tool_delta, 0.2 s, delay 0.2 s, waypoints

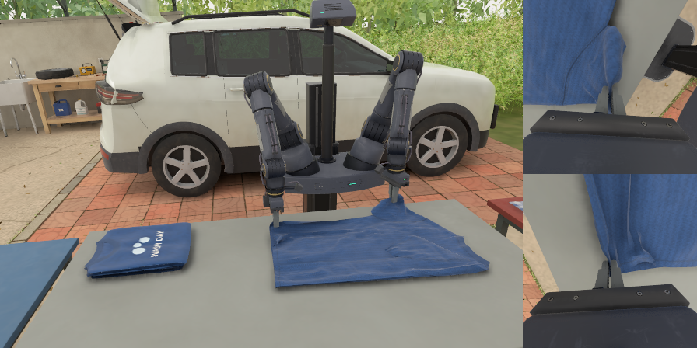R 20 699 1224, 0 100 2, 9 2 -100, 4. L 496 683 1351, 0 100 0, -37 0 93, 6. Base. Camera 747, -2 38 93, 100 5 0

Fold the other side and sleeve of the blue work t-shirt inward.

R500504494501500501496 L504488480500500505502 B500500500
